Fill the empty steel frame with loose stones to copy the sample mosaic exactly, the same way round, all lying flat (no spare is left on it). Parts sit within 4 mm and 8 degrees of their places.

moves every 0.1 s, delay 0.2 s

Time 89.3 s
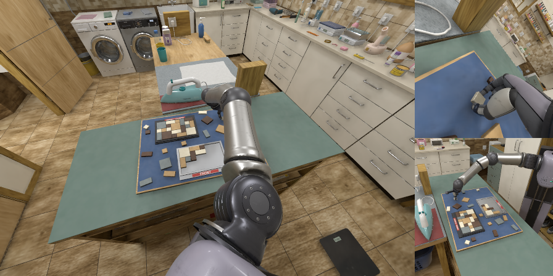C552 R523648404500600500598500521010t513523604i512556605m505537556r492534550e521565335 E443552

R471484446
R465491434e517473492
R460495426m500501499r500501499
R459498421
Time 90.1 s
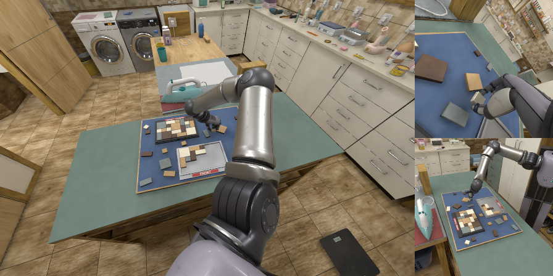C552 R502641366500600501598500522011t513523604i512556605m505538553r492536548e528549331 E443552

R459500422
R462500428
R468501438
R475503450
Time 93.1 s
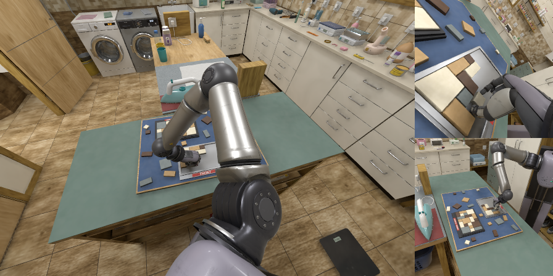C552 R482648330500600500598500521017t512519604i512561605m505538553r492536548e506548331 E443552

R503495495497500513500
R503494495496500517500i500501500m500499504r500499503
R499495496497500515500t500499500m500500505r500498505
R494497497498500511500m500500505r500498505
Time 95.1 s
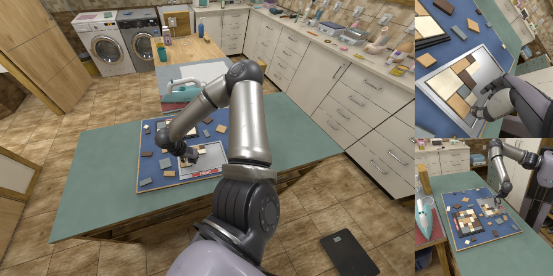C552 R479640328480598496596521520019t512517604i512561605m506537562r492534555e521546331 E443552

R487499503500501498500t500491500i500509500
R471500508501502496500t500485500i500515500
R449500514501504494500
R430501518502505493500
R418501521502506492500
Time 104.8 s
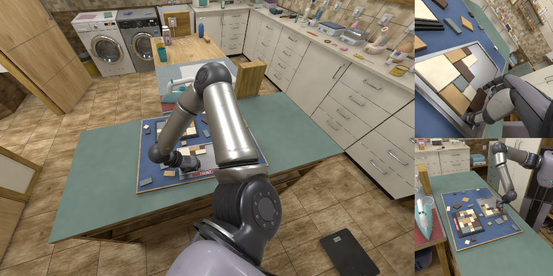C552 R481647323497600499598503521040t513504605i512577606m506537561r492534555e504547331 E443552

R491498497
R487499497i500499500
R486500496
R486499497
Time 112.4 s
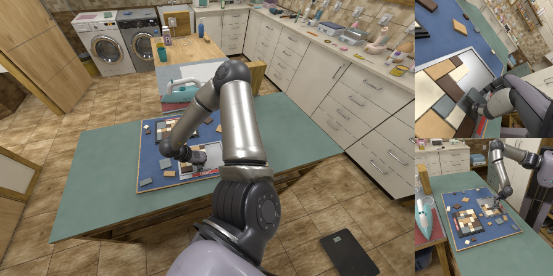C552 R490645328500600500598500520011t513523604i513556605m506538553r492536547e514547332 E443552

R499504501
R499505500
R500505499
hold
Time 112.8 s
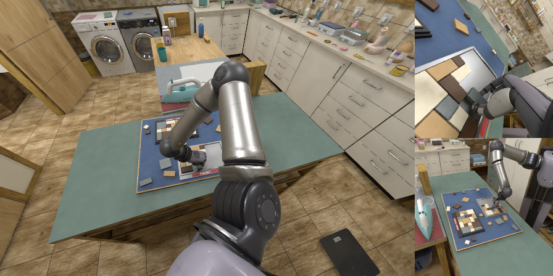C552 R489647328500600500598500520011t513523604i513556605m506538553r492536547e513548332 E443552

Rt503510497i501490497
hold
hold
Rt501505499i501495499
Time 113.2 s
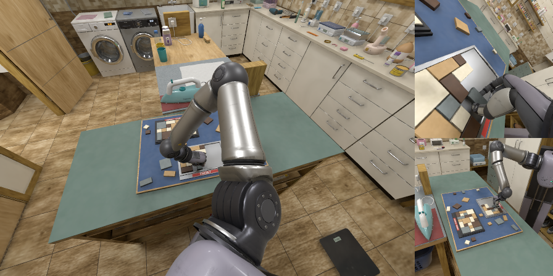C552 R489647328500600500598500520011t513523604i513555605m506538553r492536547e513548332 E443552

Rt499500500i500501500
Rt499499500i500502500
Rt500498500i500503500
Rt500497500i500504500
Rt500497500
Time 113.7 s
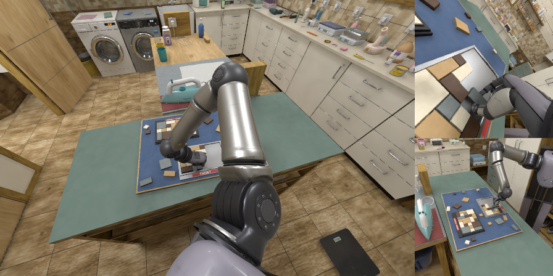C552 R490648328500600500598500521014t513521604i513557605m506538553r492536547e513548332 E443552

Rt500497500i500502500m500500501r500500501
Ri500501500m500499504r500499504
R500498499499500503500m500500505
R501496498498500508500m500500505r500499505
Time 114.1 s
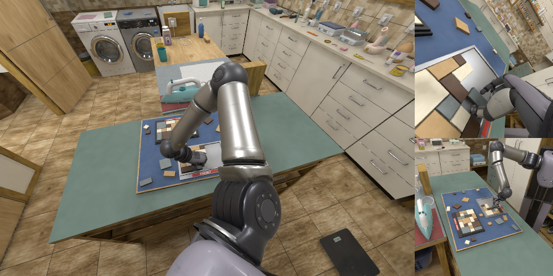C552 R490648328500600500598500520019t513518604i513561605m506538554r492536548e513548332 E443552

R502494498497500514500i500501500m500500505r500499504
R502494498497500517500r500499504
R499495498497499516500m500499503
R493497497
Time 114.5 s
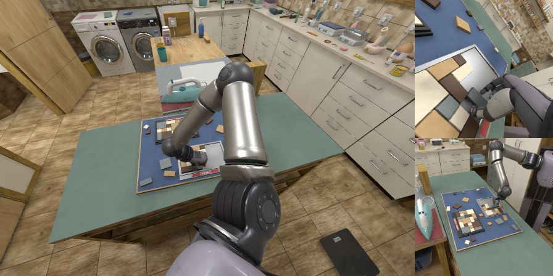C552 R490647328491600498598509520019t513517604i513561605m506537560r492534553e522548332 E443552

R488499496
R486499497e493503502
R486499497
R487499497
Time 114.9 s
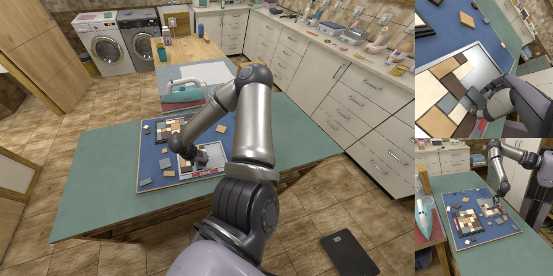C552 R487646327480598496596520521019t513517604i513562605m506537562r492534555e526548331 E443552

R490500497
hold
R498499499
R503497500
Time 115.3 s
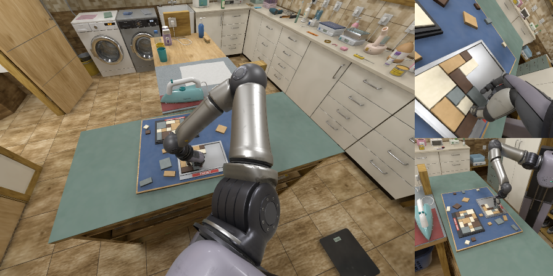C552 R484646327480598496596520521019t513517604i513563605m506537562r492534555e523549332 E443552

R506492500i500498500
R506483500
R504481500
R502485499
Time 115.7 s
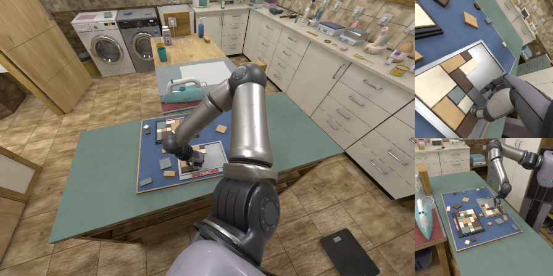C552 R485645327480598496596520521019t513517604i513562605m506536562r492534555e526548331 E443552

hold
hold
hold
hold
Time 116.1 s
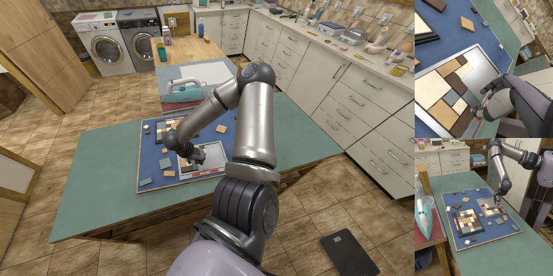C552 R485640327480598496596521521019t513517604i513561605m506536562r492534555e529547331 E443552

R506499510500504499500t500491500i500509500
R513499523500508498500t500485500i500515500
R524500542501514496500t500486500
R533500556501519494500
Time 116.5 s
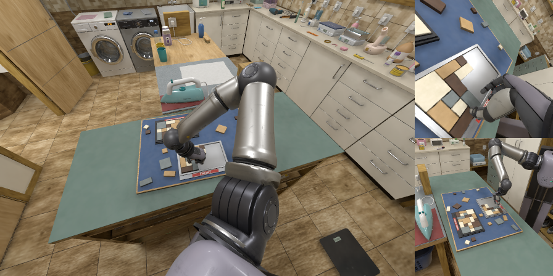C552 R487640330481598496596520518029t512511605i513569605m506536562r492534555e531548330 E443552

R539501566501522493500
R541500570500523492500
R542500571500524492500
R542500572500524492500
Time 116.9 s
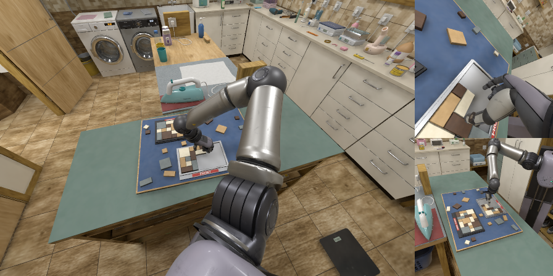C552 R498641348486599500599514497041t512502604i513576605m506536562r492534555e536550330 E443552

R543500573499524492500
R542501572499523492500
R536504562499520493500
R528508549499516494500
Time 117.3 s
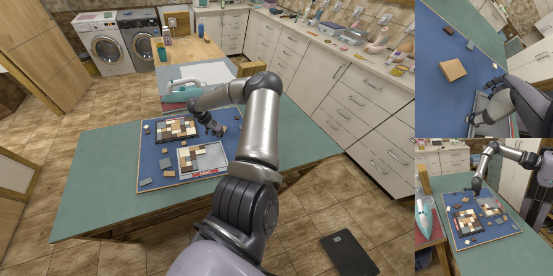C552 R513641373496600500595504469042t512502604i513576605m506536562r492534555e533554332 E443552

R517508531
hold
R503502506501502500500
R501500501
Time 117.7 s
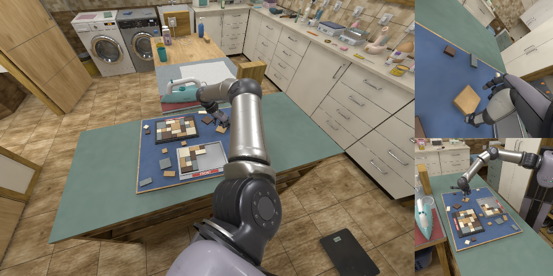C552 R519643383500600499591499459042t512502604i513576605m506536562r492534555e524560334 E443552

hold
hold
R499507498
R499514498
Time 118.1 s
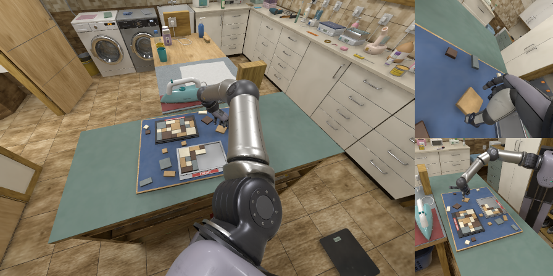C552 R519643384500600500591500458042t512502604i513576605m506536562r492534555e524561335 E443552

R499517498
R499514499
R499510499
hold
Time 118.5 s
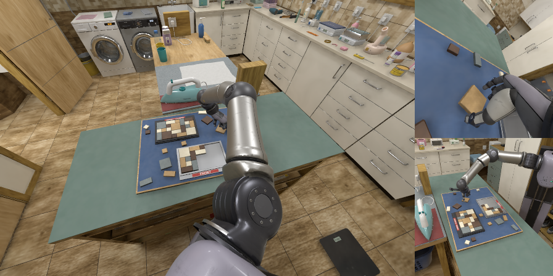C552 R519648384500600500591500458042t512502604i513576605m506536562r492534555e522563335 E443552

R500503499
hold
hold
R500499499
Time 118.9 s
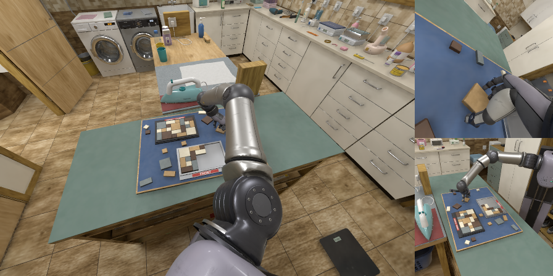C552 R519650384500600500591500458042t512502604i513576605m506536562r492534555e521564335 E443552

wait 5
R500498498
hold
hold
hold
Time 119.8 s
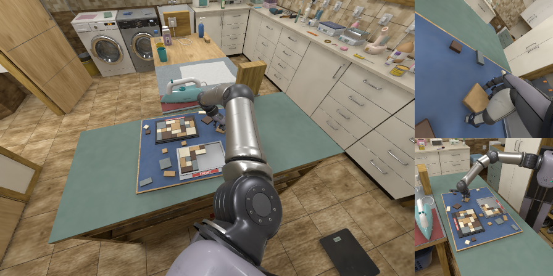C552 R519650384500600500591500458042t512502604i513576605m506536562r492534555e521564335 E443552

Rt500505500i500495500
Rt500511500i500494500
Rt500505500i500494500
Rt500504500i500494500
Rt500499500i500498500
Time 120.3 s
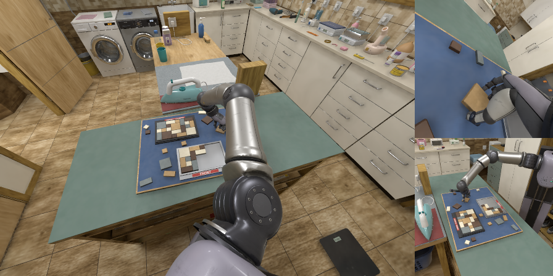C552 R519649383500600500591500458032t512508604i513570605m506536562r492534555e521564335 E443552

Rt500504500i500494500
Rt501509500i501491500m500500497r500500498
Rt501511499i501489499
Rr500500497
R500495499t501512499i501488499m500500497
R499490497500499500500r500500498
R495482487500495500500m500500497r500500498
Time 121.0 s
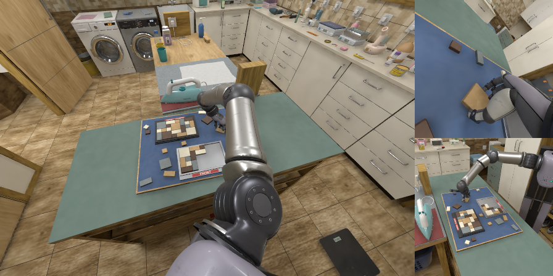C552 R519649383500600500591500458030t513509604i513568605m506537559r492534553e521564335 E443552

R489477474500490500500
R480477455500483500500m500500497r500500498
R473481439500477500500
R468488428500473500500m500500498r500500498
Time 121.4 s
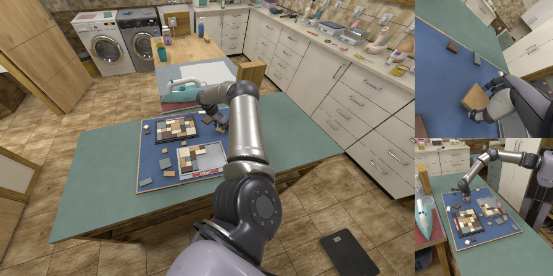C552 R517645379500600500593500463030t513509605i513568605m506537556r492534550e528558333 E443552

R466493423500471500500
R465497421500471500500m500501499r500501498
R466499422500471500500
R471501432500475500500
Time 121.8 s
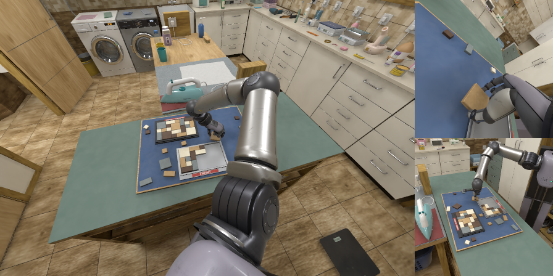C552 R506641356500600501600500494030t513509605i513568605m506537554r492534548e534551330 E443552

R477503445499480500500
R485503464499487500500t501513499r499501499
hold
hold
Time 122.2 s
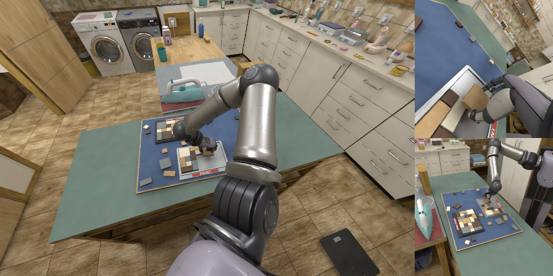C552 R499641339500600501599500517031t513509605i513568605m506538553r492535547e529548331 E443552

hold
hold
hold
hold
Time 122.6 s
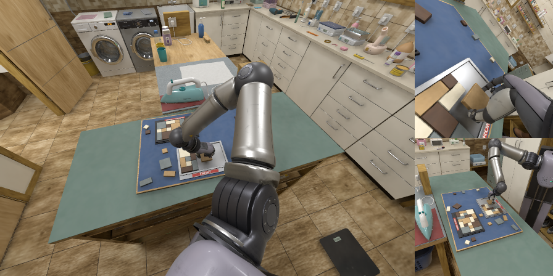C552 R497642336500600500598500521030t513510605i513568606m506538553r491536546e527548331 E443552

hold
R499500499
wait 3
R500505499
R500510499
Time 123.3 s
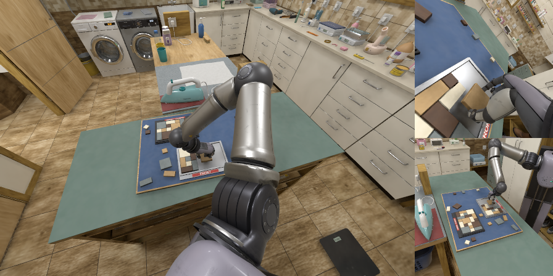C552 R497642336500600500598500521030t513510605i513568606m506538553r491536546e527548331 E443552

R500513499
R500512499
R500509499
R500507499
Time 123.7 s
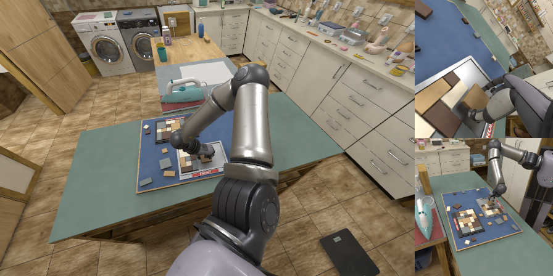C552 R497646336500600500598500521030t513510605i513568606m506538553r491536546e525549332 E443552

hold
hold
hold
hold
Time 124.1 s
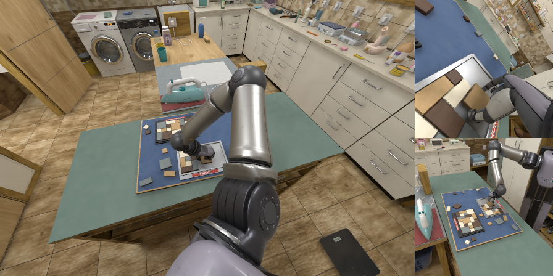C552 R498647336500600500598500521032t513509605i513570606m506538553r491536546e524550332 E443552

Rt500506500i500494500
Rt500501500i500500501
Rt500499500i500501500
Rt500497500i500502500
Rt500496500i500503500
Rt500495500i500505500m500499502r500499502
Rt500497500m500500505r500499504
Ri500504499m500499506r501499504
R501498498500500502500i500501500m500499506r501499505
R502496495499500505500m500500505r500500505
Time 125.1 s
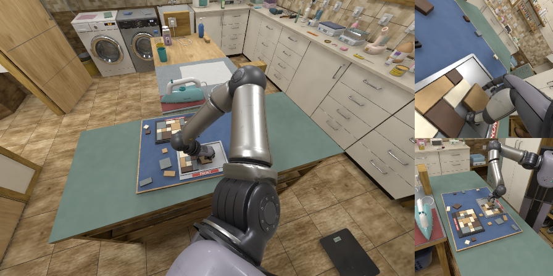C552 R498648336500600500598500521039t512504605i513575606m506537556r491535549e524550332 E443552

R502494493498500509500r500499504
R501494494497500511500i500499500r500500503
R498495495498500510500
R492497497
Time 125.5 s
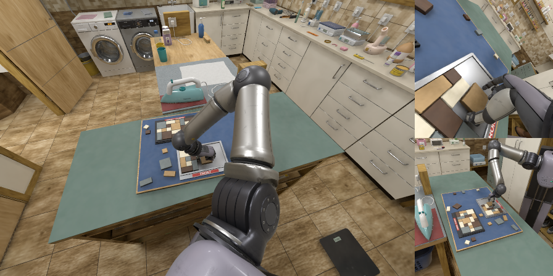C552 R498647335495600499598506521039t513504605i513575606m506537562r492534554e531550331 E443552

R488498498
R485499499e493504503
R486500500
R487500499
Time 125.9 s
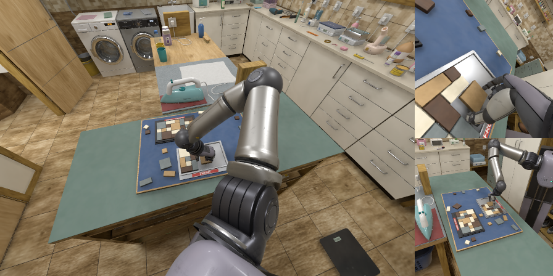C552 R495646334487599498597513521039t513504605i513575606m506537562r492534555e533550331 E443552

R490500499
R493499499
R497498499
R502497500i499498500
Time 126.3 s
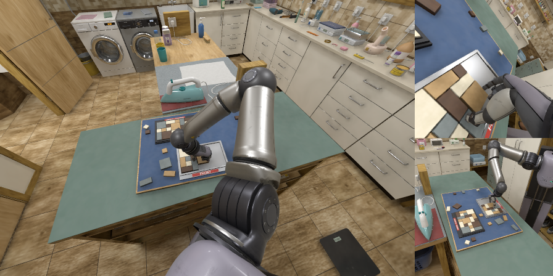C552 R492645334488599498597513520040t513504605i513576606m506537562r492534555e529551332 E443552

R505492500
R506484500i499497499
R505481500i500499500
hold
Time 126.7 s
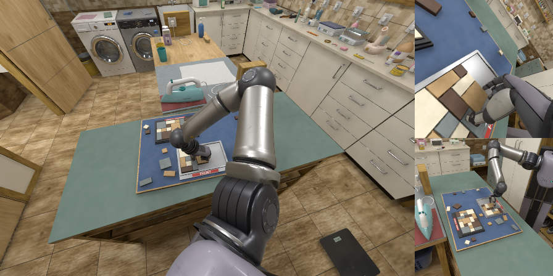C552 R493644334487599498597513520039t513504605i512574606m506537562r492534555e532550331 E443552

R501492499i501501500
hold
hold
hold
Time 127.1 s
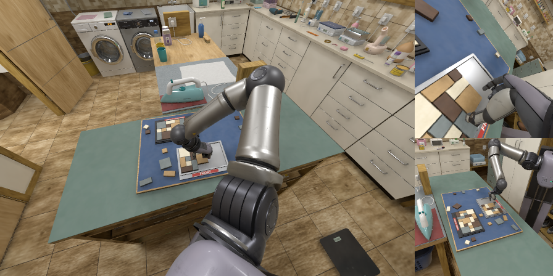C552 R493640334487599498597513521039t513504605i513574605m506537562r492534555e534549330 E443552

R492499508500499499500t500503500i500495500
R482499517500497497500t500510500i500494500
R468500531501496495500t500510500i500494500
R457501542502494494500t500508500i500494500
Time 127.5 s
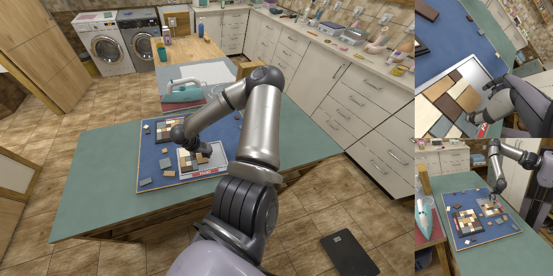C552 R492640336488599498597512521034t513507605i513571605m506537562r492534555e532549330 E443552

R448501548502493493500t500502500i500495500
R446502549502492493500t500502500
R451506543502493494500i500497500
R461510534502494496500t500507499i500493499m500500498r500500498
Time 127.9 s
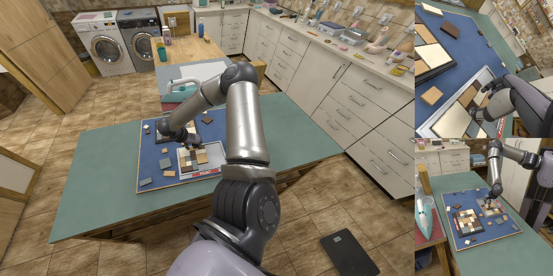C552 R479640350496600499596504528024t513514605i513565605m506537562r492534555e513548332 E443552

R475509521t500502499i500498500m499500500r500499500
Rt500499500i500501500
Rt500497500m500500501r500500501
hold
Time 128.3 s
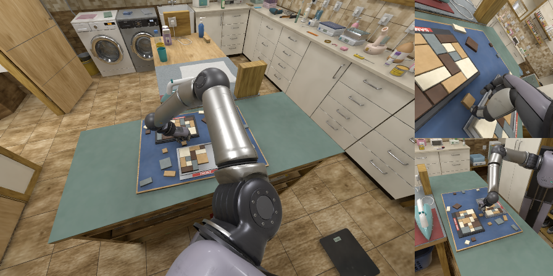C552 R469643359500600500595500532020t513516604i513562605m505537562r492533555e501552331 E443552

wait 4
R501499500
hold
hold
hold
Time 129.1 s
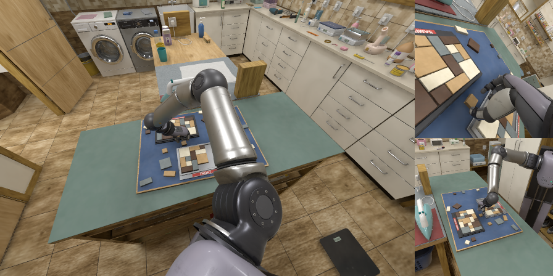C552 R469643360500600500595500533022t512515604i513563605m505537562r492534555e501552331 E443552

R501506499
R501512499
R501516499
R501514499
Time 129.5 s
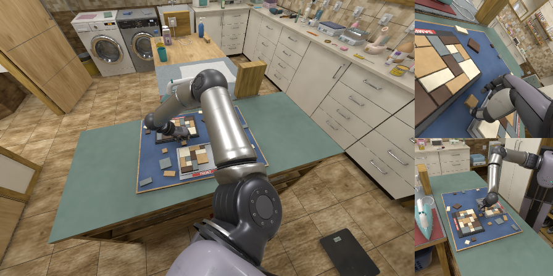C552 R469645360500600500595500533022t512515604i513563605m506537562r492534555e500553332 E443552

R500510499
R500506498
hold
hold
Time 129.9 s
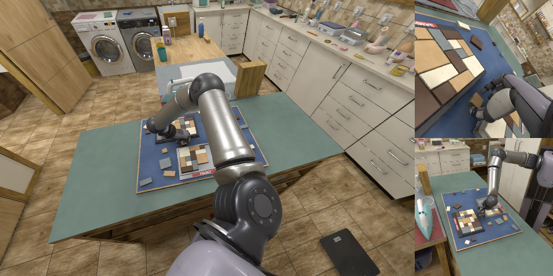C552 R470649360500600500595500533022t512515604i513563605m506537562r492534555e499555332 E443552

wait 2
Rt500508500i500493500
Rt500502500i500499500
Rt500506499i500495499m500500499r500500499
Rt500504500i500496500m500500501r499500500
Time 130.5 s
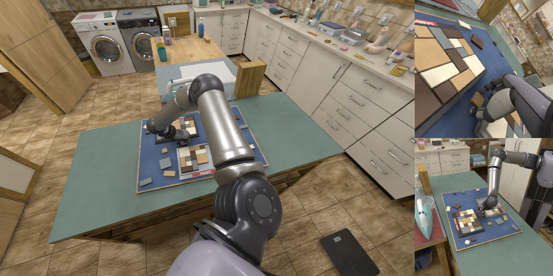C552 R469649360500600500595500533018t513518604i513560605m506537562r492534555e499555332 E443552

Rt500503500i500497500r500500501
Rt500502501i500498501m500500501r500500501
Rt500499500i500501500
Rt500504499i500496499m500500499r500500499
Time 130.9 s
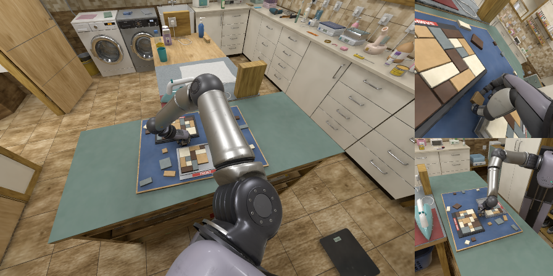C552 R469649360500600500595500533012t513522604i513557605m506537562r492534555e499555332 E443552

Rt501508498i501492498m500500497r500500497
Rt501512497i501488497
R500497499m500500497
R500493499i501490498m500500497r500500498
R505486493500501500500r500500498
R513479483500502500500m500500497r500500498
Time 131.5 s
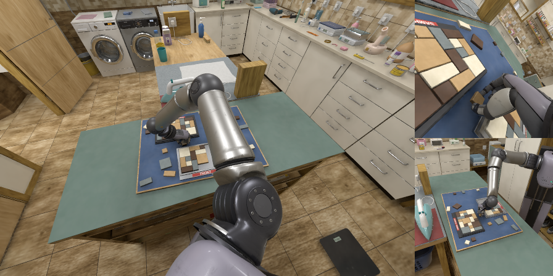C552 R470648360500600500595500533011t513523604i512556605m506537558r492534552e499555332 E443552

R527477467500504500500r500500498
R541479450500505500500
R551485437500506500500i502490497m500500498r500500498
R556491429500507499500
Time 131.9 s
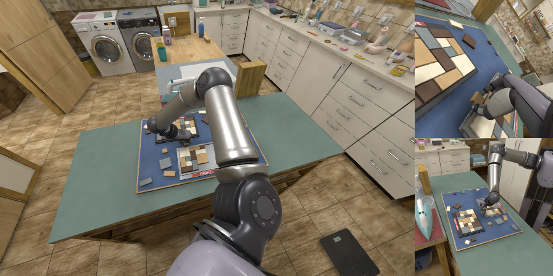C552 R476643352500600500595500530010t513523604i513556605m506537556r492534550e507549332 E443552

R553497432499507499500m500500498r500501498
R545501441499506499500e538503500
R532503457e526505500
R519503474m500501499r500501499e516505501
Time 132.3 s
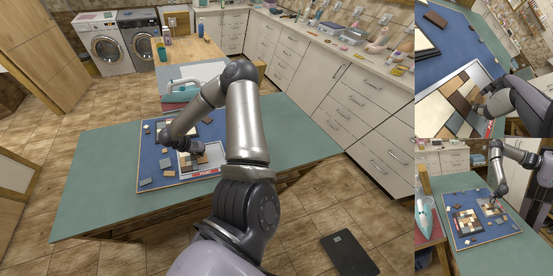C552 R492641332500600500597500523010t513523604i513555605m506537554r492535548e521546331 E443552

R509502488500502500500e506502500
Re502500500
hold
R500499499
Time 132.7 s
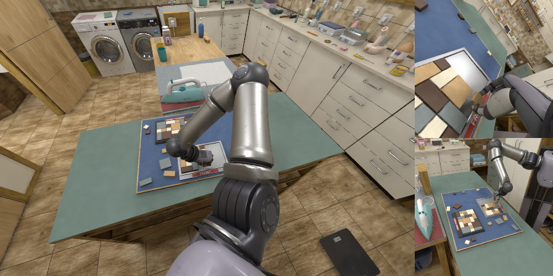C552 R496642326500600500598500521011t513523604i513555605m506538553r492536547e525548331 E443552

R499499499500500499500
hold
hold
hold
hold
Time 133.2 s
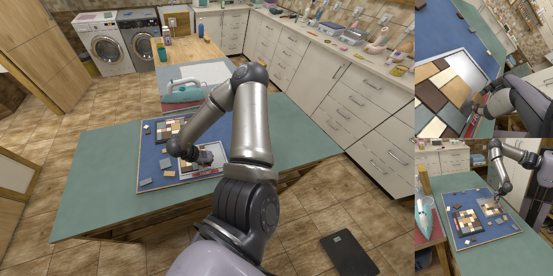C552 R496642326500600500598500521011t513523604i513555605m506538553r492536547e524548331 E443552

hold
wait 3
R500505499
R500509499
R500511499
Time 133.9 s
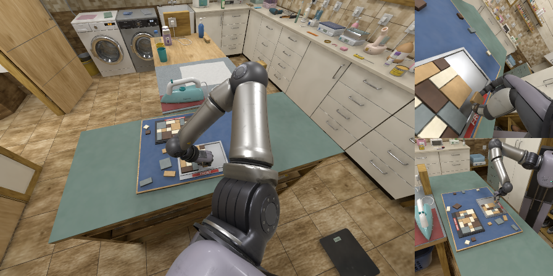C552 R496642326500600500598500521011t513523604i513555605m506538553r492536547e524548331 E443552

R499509500500500501500
R499506501
R499503503
R499503502
